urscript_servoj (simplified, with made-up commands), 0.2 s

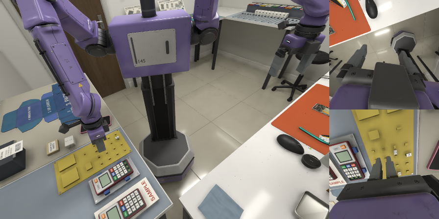R joints 144 11 7 123 122 30 100, 426 -259 56, 7 -12 -99, -89 -45 -1, 15. L joints 157 -14 -53 117 51 -74 -44, 350 471 257, 0 0 -100, 0 -100 0, 94. Torso joints 780. Base. Camera 807 -6 559, -74 3 -67, 11 99 -7
right: servoj([2.5216, 0.1975, 0.1162, 2.1544, 2.1317, 0.5248, 1.7538])
right: rq_move(213)
left: servoj([2.7328, -0.2374, -0.9204, 2.0377, 0.8858, -1.2837, -0.7594])
left: rq_move(0)
set_torso([0.780])
set_base([0.000, 0.000, 0.0000])

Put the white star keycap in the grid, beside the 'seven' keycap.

right: servoj([2.5349, 0.0906, 0.0257, 2.2410, 2.0870, 0.3875, 1.9059])
left: servoj([2.7293, -0.2338, -0.9197, 2.0342, 0.8861, -1.2823, -0.7593])
